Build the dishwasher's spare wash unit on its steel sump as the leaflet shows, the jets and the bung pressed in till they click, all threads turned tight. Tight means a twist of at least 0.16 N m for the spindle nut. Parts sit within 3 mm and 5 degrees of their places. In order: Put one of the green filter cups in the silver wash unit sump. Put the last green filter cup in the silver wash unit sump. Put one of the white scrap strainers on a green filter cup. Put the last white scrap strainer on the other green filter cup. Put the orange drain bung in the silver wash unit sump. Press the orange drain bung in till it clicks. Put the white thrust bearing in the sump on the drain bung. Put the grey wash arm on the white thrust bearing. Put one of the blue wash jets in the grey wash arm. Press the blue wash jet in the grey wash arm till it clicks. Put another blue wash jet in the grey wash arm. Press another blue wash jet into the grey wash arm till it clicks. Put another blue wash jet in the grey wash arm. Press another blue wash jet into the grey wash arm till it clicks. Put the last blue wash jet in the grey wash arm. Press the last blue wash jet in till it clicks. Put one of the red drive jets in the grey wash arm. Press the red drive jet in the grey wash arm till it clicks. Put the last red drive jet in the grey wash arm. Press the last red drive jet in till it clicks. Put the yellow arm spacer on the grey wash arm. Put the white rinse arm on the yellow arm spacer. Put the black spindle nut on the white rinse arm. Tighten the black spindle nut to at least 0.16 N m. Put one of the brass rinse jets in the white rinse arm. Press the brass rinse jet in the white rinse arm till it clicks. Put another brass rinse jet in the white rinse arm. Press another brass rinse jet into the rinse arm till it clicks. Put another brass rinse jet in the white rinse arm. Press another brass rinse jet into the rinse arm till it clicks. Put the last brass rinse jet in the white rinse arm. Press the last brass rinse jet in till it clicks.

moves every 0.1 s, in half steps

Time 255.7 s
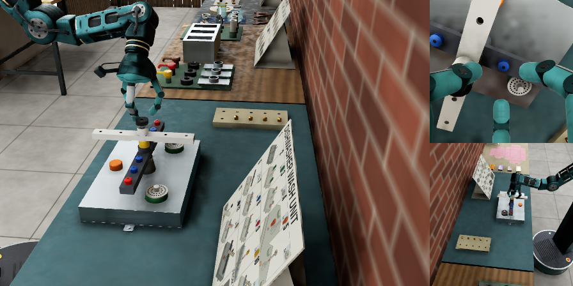C530 R449630516499600500524500597043t500471652i526515652m474515653e389577540

R544502502
R539504488t500499501
R528504474t500498501
R514500467t500496501
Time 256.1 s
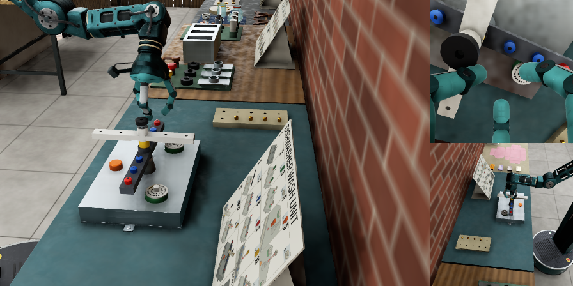C530 R457630515500600500523500597041t500474651i526515652m474515653e396571539

R500500466t500495501
R487502466t500494502
R474504469t500492502
R464504476t500492502
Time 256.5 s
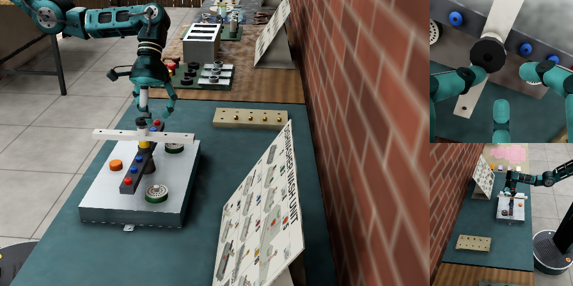C530 R457629509501600500522500597042t500472652i526515652m474515653e395571536

R455504491t500493502
R455502506
R464502523t500501500
R478502529t500503499
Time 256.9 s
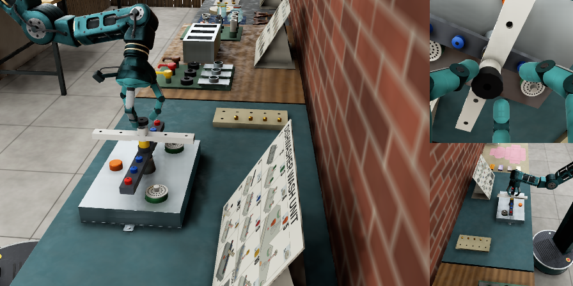C530 R449629509500600500523500597047t500465654i526515652m474515653e388577537

R493504535t500505499
R506504535t500505499
R519502531t500506499
R529502525t500507498
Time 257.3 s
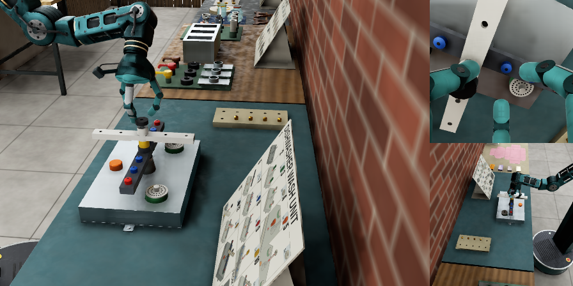C530 R448630514500600500523501597046t500466653i526515652m474515653e388578540

R540502513t500506498
R545502501
R540504485
R528502474t500498501
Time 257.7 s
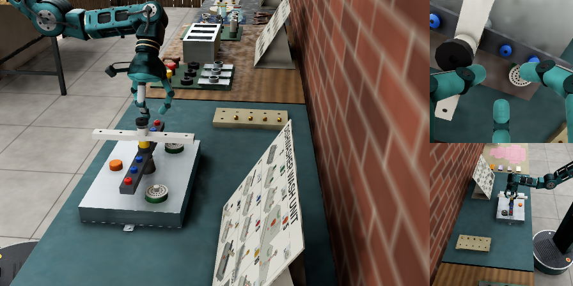C530 R456630516500600500523500597041t500474651i526515652m474515653e394572540

R511500467t500496502
R500500466t500495502
R486502468t500494502
R474504469t500492502
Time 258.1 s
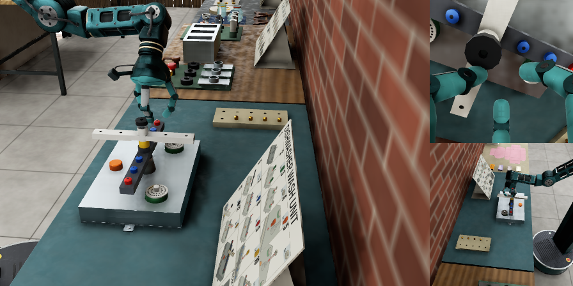C530 R458629510501600500522500597041t500474652i526515652m474515653e396570537

R463504478t500492502
R454506492t500493501
R455502509
R463502521t500501500
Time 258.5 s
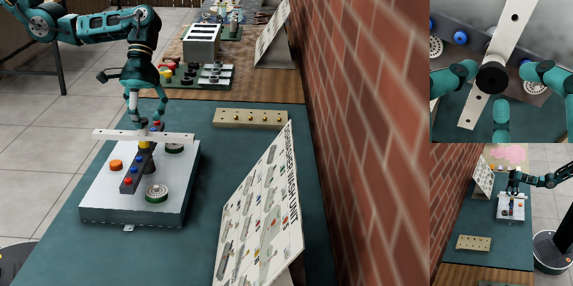C530 R451630507500600500523500597047t500465653i526515652m474515653e390576536

R481502530t500503499
R496504535t500505499
R508504535t500505499
R519502531t500507499
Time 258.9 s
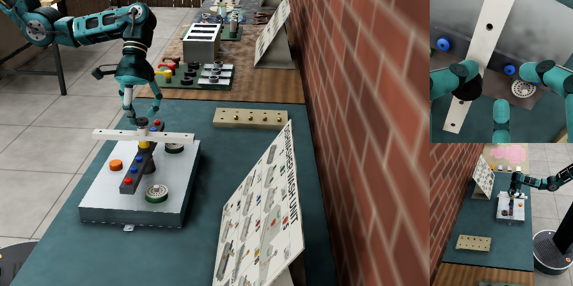C530 R448630513500600499523501597047t500465653i526515652m474515653e387579539

R531502524
R540500513t500506498
R544502499
R540504485t500499500
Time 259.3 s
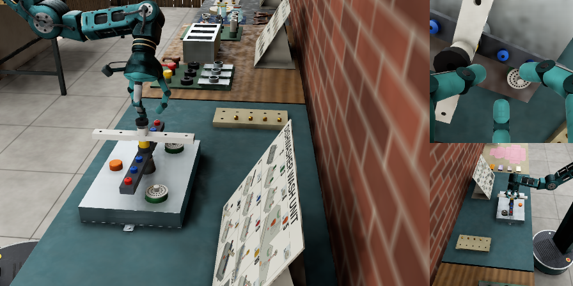C530 R454630517500600499523501597042t500473651i526515652m474515653e393574540

R526504472t500498501
R513500466t500496502
R497500466t500496501
R484502466t500494502
